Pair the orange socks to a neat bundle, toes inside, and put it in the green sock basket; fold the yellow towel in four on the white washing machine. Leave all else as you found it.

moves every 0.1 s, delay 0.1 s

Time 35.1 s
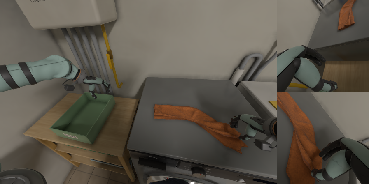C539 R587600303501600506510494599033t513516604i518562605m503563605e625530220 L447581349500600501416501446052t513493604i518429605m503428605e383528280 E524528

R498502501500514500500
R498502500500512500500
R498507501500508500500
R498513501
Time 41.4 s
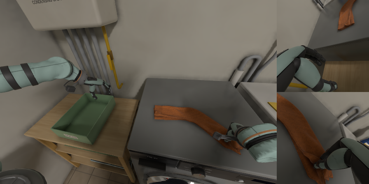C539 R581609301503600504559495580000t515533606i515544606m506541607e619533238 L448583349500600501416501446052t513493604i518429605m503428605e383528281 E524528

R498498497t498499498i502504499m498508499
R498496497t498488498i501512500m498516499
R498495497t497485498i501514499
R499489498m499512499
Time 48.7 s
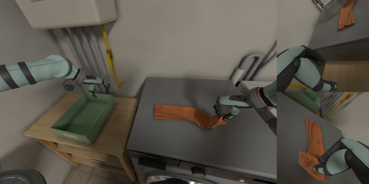C539 R571587312503600502438500578001t512526605i515539604m504541605e618524233 L447581349500600501416501446052t513493604i518429605m503428605e383528280 E524528

R467481524492489492500
R466498524493490492500
R467515523494490493500e461506543
R470526522494491493500e461515540
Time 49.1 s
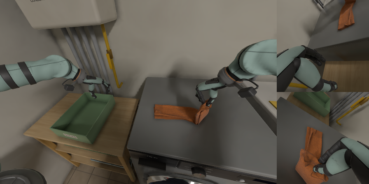C539 R557579323516598491426518565001t512526606i515539604m504541605e604521251 L447581349500600501416501446052t513493604i518429605m503428605e383528279 E524528

R473530520495491493500e462522537
R475533518495491494500e463527532
R477532516495492495500e462528528
R480528514496494495500
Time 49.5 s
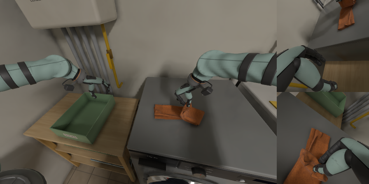C539 R544592332527595485420531552001t513526606i515539604m504541605e587529266 L448581348500600501416501446052t513493604i518429605m503428605e383527279 E524528

R484523512498495496500
R487518509499496497500
R489513507499497497500
R493506504499498498500t501515495i502496498m500501499
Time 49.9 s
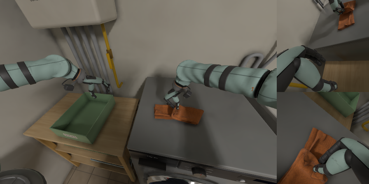C539 R536602338535592482419539543001t513526606i515539604m504541605e574538274 L448581348500600501416501446052t513493604i518429605m503428605e383527279 E524528

R496499500t500501498i502508501m499513501
R498497498t500492499i502519501m499517501
R499496498t500489500i502520500m499516500e499506501
Rt500490500m500511500
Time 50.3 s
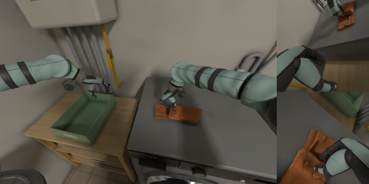C539 R534604339537591481418541541006t513527604i516545605m504548605e569541275 L448581348500600501416501446052t513493604i518429605m503428605e383527279 E524528

Rt500495500i501507500
Ri500501500m500502500
hold
R500498498
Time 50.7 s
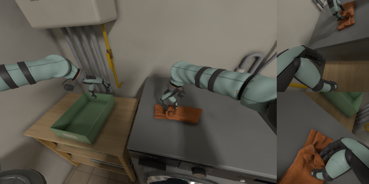C539 R534603340536591481419541541033t513516604i518562605m503562605e570542275 L448581348500600501416501446052t513493604i518429605m503428605e383527279 E524528

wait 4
R494495499 L509499498500502501500
R487491499 L519501496499503501500
R484486500 L530502495500505501500
R486481500 L539503494500506501500
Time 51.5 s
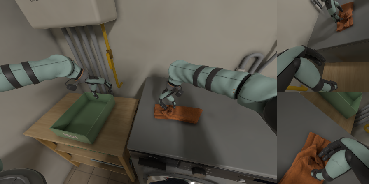C539 R531602340536591481419541541033t513516605i518562605m503562605e567541276 L451581348500600500415499448052t513493604i518429605m503428605e384529282 E524528

R493474496 L546503493500507502500
R502471492t500498500i500503500m500503500e507490497 L551504493500509502500e522520538
R513479488502504501500t500492500i500508500m500508500 L553503492500509502500
R523489484503508503500t500488500i500513500m500512500 L552504492500509502500
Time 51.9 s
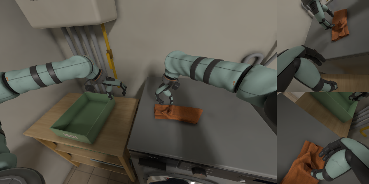C539 R527592339537591482419541541033t513516605i518562605m503562605e567537275 L471584346497600499409497458052t513493604i518429605m503428605e391538295 E524528

R533493477503509503500i500510500 L552504492500509501500
R540495472504510503500 L552504492500508501500
R542495470504510504500 L552504492500508502500
R543494469503511504500e547489466 L552504492500509502500
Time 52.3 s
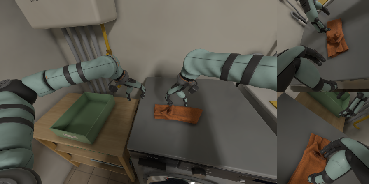C539 R540589330531594483423535554056t513505605i518574606m503574605e587531267 L493587343494600499405494470052t513493604i518429605m503428605e406545310 E524528

R544494470503511503500 L551504492500509501500
R543495470503511503500 L550505492500508501500
R543495470503510503500 L551505493500508501500
R544495471503510503500 L551505493500509502500
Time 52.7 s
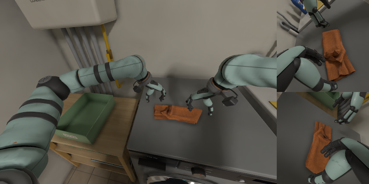C539 R558587318523596484431527568057t513504605i518574605m503574605e607527251 L516589340491600499402491483052t513493604i518429605m503428605e426549320 E524528

R544495471503511503500 L551504493500509502500
R544495470503511503500e524500454 L551504493500508501500
R543495470504511503500e520501453 L551505493500508501500
R542495471504511503500e516502453 L550505493501509501500
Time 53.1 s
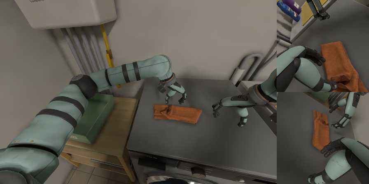C539 R577586306516598487442520579057t513504605i518574605m503574605e620526230 L538592338487599500401487496052t513493604i518429605m503428605e450552323 E524528

R542494471503510503500 L546503494501508500500
R542494471503510503500 L540503495500507500500
R541495471503510503500 L531503496500505500500
R540495471503510502500 L521501497500504500500
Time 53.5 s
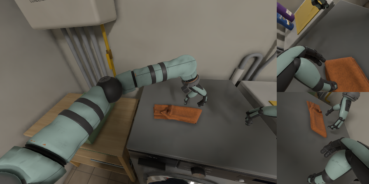C539 R596584293509599491455512588057t513504605i518574605m503574605e625527208 L559594335485599501402485509052t513493604i518429605m503428605e473553318 E524528

R540494471504511502500 L509500499
R540494472504511503500
R537494474503509502500
R533495477503508502500
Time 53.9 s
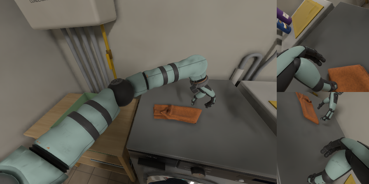C539 R614582281503600497469504595057t513504605i518574605m503574605e625529188 L565595335484599502402484512052t513493604i518429605m503428605e480554315 E524528

R526496482502507502500
R517497487501505501500
R508498493
L498498499
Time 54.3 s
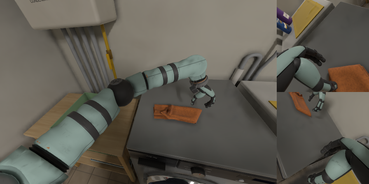C539 R626581273500600500479500598057t513504605i518574605m503574605e622529179 L565595335484599502402484512052t513493604i518429605m503428605e480554315 E524528

hold
hold
hold
hold
R497498501 L498498500
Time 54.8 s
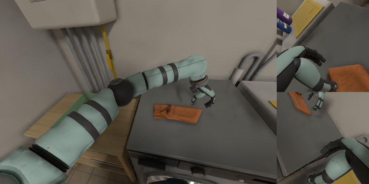C539 R627581273500600500479500598057t513504605i518574605m503574605e622529179 L565595335485599502402484512052t513493604i518429605m503428605e480554315 E524528

hold
hold
L498498499
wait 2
L498504497501501500500
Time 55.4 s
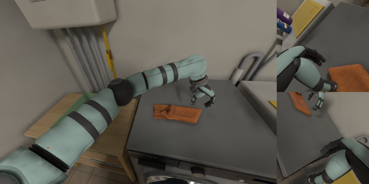C539 R627581273500600500479500598057t513504605i518574605m503574605e622529179 L565595335485599502402484512052t513493604i518429605m503428605e480554315 E524528

L497510495
L497516493500502500500
L497519493500503500500
L497519495
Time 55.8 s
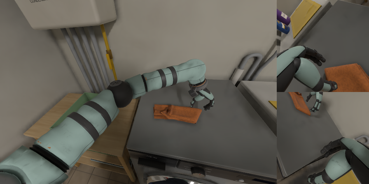C539 R627581273500600500479500598057t513504605i518574605m503574605e622529179 L564600334484599503402484514052t513493604i518429605m503428605e479556315 E524528

L498518496
L498515498
L498513499t500497500i500503500m500502500
L497507500t500494500i500505500m500505500
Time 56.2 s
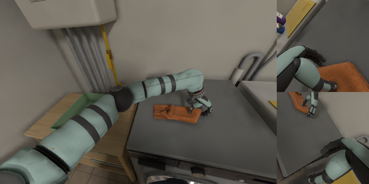C539 R627581273500600500479500598057t513504605i518574605m503574605e622529179 L564608332484599503403484516052t513493604i518429605m503428605e479561315 E524528

L497502500500500501500i500505500
L496500500t500495500i500505500m500505500
L495499500t500496500i500505500m500505500
L494498500500501498500t500496500i500505500m500505500e495499503
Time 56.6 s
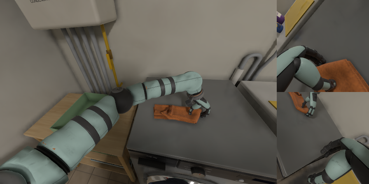C539 R627581273500600500479500598057t513504605i518574605m503574605e622529179 L564610333484599503403483515042t513488604i518433605m503433605e479563315 E524528

L494497500499500496500t500496500i500505500m500505500
L495497500t500496500i500505500m500505500
L496498500500500500500t500496500i500505500m500505500
L496498499501501502500t500496500i500505500m500505500
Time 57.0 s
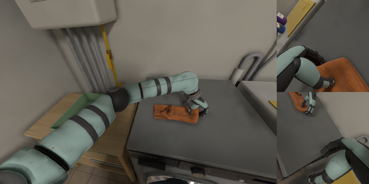C539 R627581273500600500479500598057t513504605i518574605m503574605e622529179 L562610333487599502402487516031t513483604i518439605m503439605e475563317 E524528

L496499499501500502500t500496500i500505500m500505500
L496499500500500503500t500496500i500505500m500505500
L496498500500500503500t500496500i500505500m500505500
L496498499501500504500t500496500i500505500m500505500
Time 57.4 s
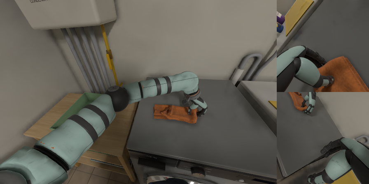C539 R627581273500600500479500598057t513504605i518574605m503574605e622529179 L561610333483599503403483516022t513479604i518445605m503445605e475562317 E524528

L496499500501500505500t500495500i500505500m500505500
L496499500501500506500t500495500i500506500m500505500
L497499499501500507500t500495500i500506500m500506500
L497499499501500505500t500494500i500507500m500506500
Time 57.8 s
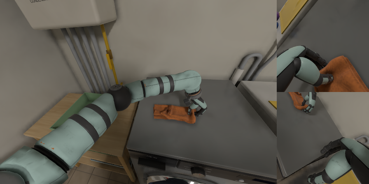C539 R627581273500600500479500598057t513504605i518574605m503574605e622529179 L559610333476597504404476516013t513476605i518450606m503450606e478560316 E524528

L496498500501500503500t500493499i500507499m500507499
L495498500t500492499i500508498m500507499
L495497500t499496499i500508498m500508499
L494491500500500498500t500493498i499504498m501503498
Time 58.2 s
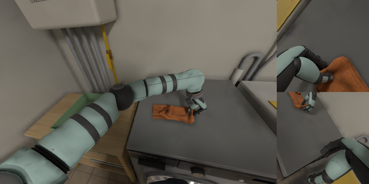C539 R627581273500600500479500598057t513504605i518574605m503574605e622529179 L558610333471595505406470516008t513475606i518455606m503454607e480559315 E524528

L491484501499500496500t500485496i498508497m501505497
L487478502499500493500t501477494i498511496m501507496
L484474502499500491500t502475492i498512495m500508496
L484476502498500492500
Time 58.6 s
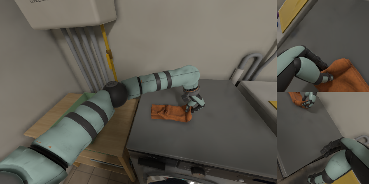C539 R626581273500600500479500598057t513504605i518574605m503574605e622529179 L555604334476597505404476516005t513475606i518458605m504457606e473557318 E524528

L486481502498500493500t501476492m501509496
L491488501
hold
Lm501510495
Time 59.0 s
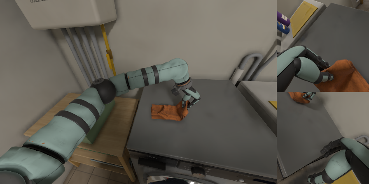C539 R627581273500600500479500598057t513504605i518574605m503574605e623529179 L550597335486599503402486516005t514475606i522460605m503456607e464556321 E524528

hold
hold
hold
L492493500499500497500
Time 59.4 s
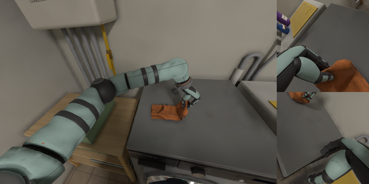C539 R627581273500600500479500598057t513504605i518574605m503574605e622529179 L550596335486599503402486516004t514475606i522460605m504457607e464556321 E524528

L485486501499500493500
L478479502499499490500
L472475504498499488500
L469477504497499486500
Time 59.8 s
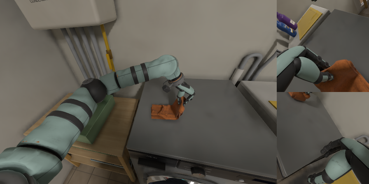C539 R627581273500600500479500598057t513504605i518574605m503574605e622529179 L544590336497600502401497515004t514475606i522460605m504456607e454556323 E524528

L467484504497500484500
L466499505497500484500e453520494
L465512506497499484500
L467521506497499484500
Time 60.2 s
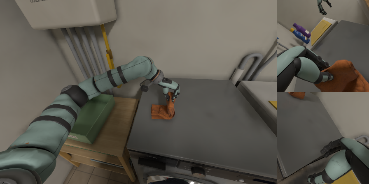C539 R627581273500600500479500598057t513504605i518574605m503574605e623529179 L531586338521598498403521514004t514475606i522460605m504456607e434561322 E524528

L470525505498500485500
L475523504498500488500
L479518503498500490500
L483514503499500492500
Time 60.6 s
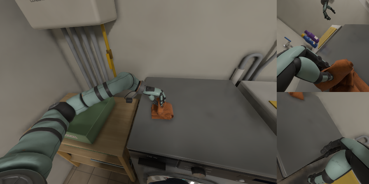C539 R627581273500600500479500598057t513504605i518574605m503574605e623529179 L519596340541591495409541512004t513475606i522460605m504456607e418575314 E524528

L486511502499500494500
L491505500499500496500t500484495i495503498m499502497
L495499499t500499498i496490501m499489499
L497496499t500510499i498478501m499483499
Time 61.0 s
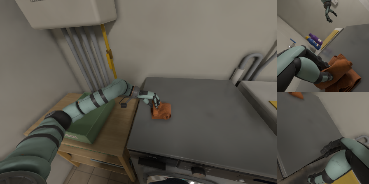C539 R627581273500600500479500598057t513504605i518574605m503574605e623529179 L515600341548588494413548511005t513475606i521459605m504456607e413582309 E524528

L497496500t500513499i499479500m500485498
Lt500512499i499482498m500488499
Lt500505500i499493499
Lm500497500
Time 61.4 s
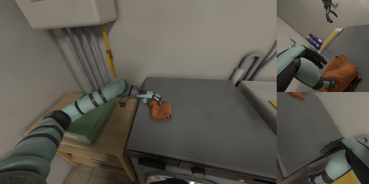C539 R627581273500600500479500598057t513504605i518574605m503574605e623529179 L514599341548588494413548511037t513486604i518435605m503437605e413581309 E524528

Li500501500
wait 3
L500499499
hold
L499499499
hold
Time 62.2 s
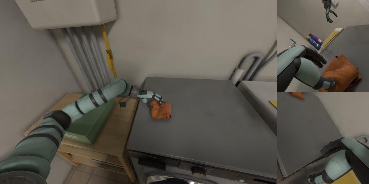C539 R627581273500600500479500598057t513504605i518574605m503574605e623529179 L514599341548588494413548511039t513486605i518435605m503435605e413581309 E524528

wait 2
L492495500
L485491501
L483486501
L485480501t500502499i500497500m500497500
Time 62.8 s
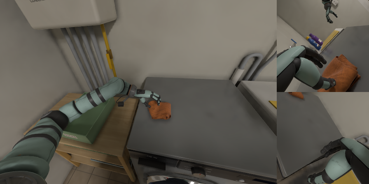C539 R627581273500600500479500598057t513504605i518574605m503574605e623529179 L511598341548588494413548511039t513486605i518435605m503435605e410580309 E524528

L494476500500500501500t500508499i500492500m500492500
L503476499500500503500t500509500i500491500m500491500
L510485498501500508500i500493500
L514494497502500514500
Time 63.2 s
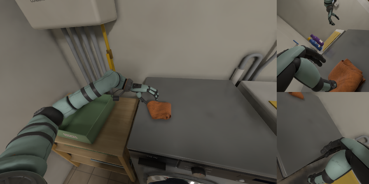C539 R627581273500600500479500598057t513504605i518574605m503574605e623529179 L508589342546589494412546511051t513492604i518429605m503429605e409574310 E524528

L520500497502500517500
L525503497502500518500
L528504496503500518500
L528505496503499518500
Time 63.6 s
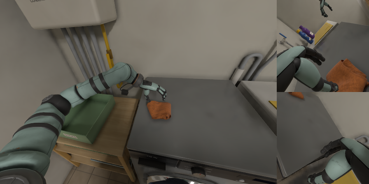C539 R627581273500600500479500598057t513504605i518574605m503574605e623529179 L516589341523597496404524513058t513496605i518425605m503426605e419565317 E524528

L528505496503499517500
L528504496503500517500
L525504496503500516500
L523504496503500515500
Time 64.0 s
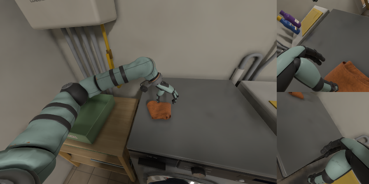C539 R627581273500600500479500598057t513504605i518574605m503574605e623529179 L528592340496600500401496512058t513496605i518425605m503426605e438558323 E524528

L517502497502500511500
L511501497501500507500
L505500498501500504500
hold
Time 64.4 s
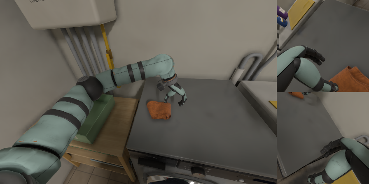C539 R627581273500600500479500598057t513504605i518574605m503574605e622529179 L535594339478598503403478512058t513496605i518425605m503426605e452553323 E524528

hold
L492503501500500499500
L485509502
L482514503
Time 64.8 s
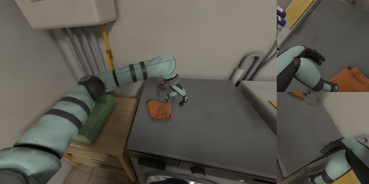C539 R627581273500600500479500598057t513504605i518574605m503574605e622529179 L535595339477597503403477512058t513496605i518425605m503426605e453553323 E524528

L483517503500500499500
L489519502
L495519500
L498518500
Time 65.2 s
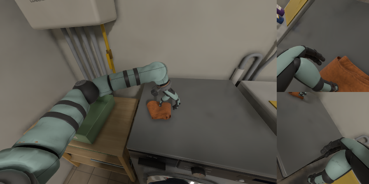C539 R627581273500600500479500598057t513504605i518574605m503574605e623529179 L529603340478598503403478512058t513496605i518425605m503426605e447558323 E524528

L499515499t500498500i500504500m500503500
L498508499500500501500t500495500i500506500m500505500
L497502499m500505500
L496500500500500501500t500496500i500505500m500505500
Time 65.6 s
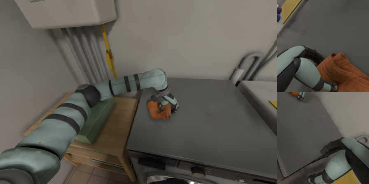C539 R627581273500600500479500598057t513504605i518574605m503574605e622529179 L529609341477597503403477512053t513494605i518428605m503428605e446562323 E524528

L495499500500500501500t500496500i500505500m500505500
L495498500500500499500t500496500i500505500m500505500
L496497500500500497500t500496500i500505500m500505500e495498500
L496498500500500499500t500496500i500505500m500505500
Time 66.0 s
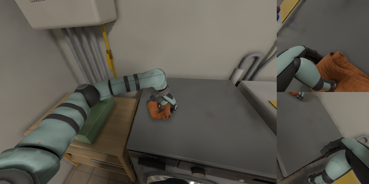C539 R627581273500600500479500598057t513504605i518574605m503574605e622529179 L527609341477597503404477512043t512490605i518434605m503434605e445562323 E524528

L495498500500500502500t500496500i500505500m500505500
L496499500501500503500t500495500i500505500m500505500
L496500500501500504500t500495500i500505500m500505500
L496499500501500505500t500495500i500505500m500505500
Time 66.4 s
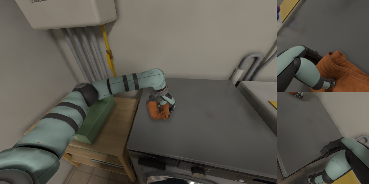C539 R627581273500600500479500598057t513504605i518574605m503574605e623529179 L526609341476597504404475512034t513486605i518440605m503440605e445560323 E524528

L496499500501500505500t500495500i500505500m500505500
L496500500501500506500t500495500i500505500m500505500
L497499499500500507500t500494500i500505500m500506500
L497499499501500508500t500493500i500506500m500506500
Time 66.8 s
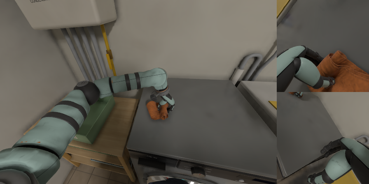C539 R627581273500600500479500598057t513504605i518574605m503574605e623529179 L525610341469595505406468512027t513484605i518445605m503444606e447558323 E524528

L496500500501500508500t500492500i500506500m500506500
L496498500501500505500t500496499i500507499m500506499
L496498500i500507499m500507499
L496498500i500507499m500507499
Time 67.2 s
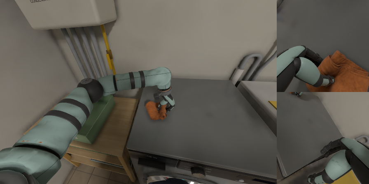C539 R627581273500600500479500598057t513504605i518574605m503574605e622529179 L523609341458590506410457511019t513481606i518450606m503450606e451556323 E524528

L496498500i500506499m500506499
L496498499i500507499m500507499
L496496499m500507499
L496489500i499507498m500507499
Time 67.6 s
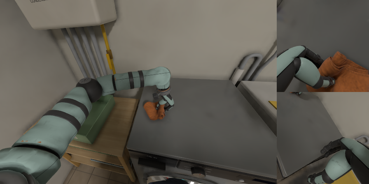C539 R627581273500600500479500598057t513504605i518574605m503574605e623529179 L522609341458590506410457511017t513484605i518455606m503455606e450555323 E524528

L495481500t500489498i499505498m501503498
L494475500t501482497i499508497m501505497
L494472500t501476494i498511495m501507496
L494475500499500496500t501476494i498512495
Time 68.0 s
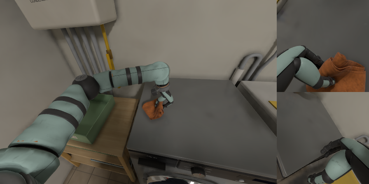C539 R627581273500600500479500598057t513504605i518574605m503574605e623529179 L521602342458590506410457511013t513483605i518458606m503457606e448551323 E524528

L494481499498500490500
L493482500498500485500
L493481500498500483500i501513495m501507496
L493481500497500482500t501478494
